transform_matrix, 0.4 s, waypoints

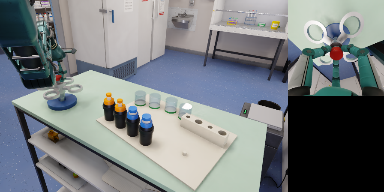R 457 375 142, 0 0 -100, -89 -45 0, 31, tips 0 -23 152, 21 12 152, -21 12 153. Base. Camera -122 -372 528, 79 39 -48, 46 -89 3
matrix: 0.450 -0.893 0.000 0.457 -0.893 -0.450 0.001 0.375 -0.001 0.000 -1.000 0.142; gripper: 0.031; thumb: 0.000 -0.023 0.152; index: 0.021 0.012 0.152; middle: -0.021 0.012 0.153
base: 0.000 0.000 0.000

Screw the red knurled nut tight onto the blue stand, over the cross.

matrix: -0.405 -0.914 0.001 0.457 -0.914 0.405 0.005 0.376 -0.005 0.001 -1.000 0.142; gripper: 0.014; thumb: 0.000 -0.002 0.140; index: -0.007 -0.004 0.134; middle: 0.009 -0.006 0.133
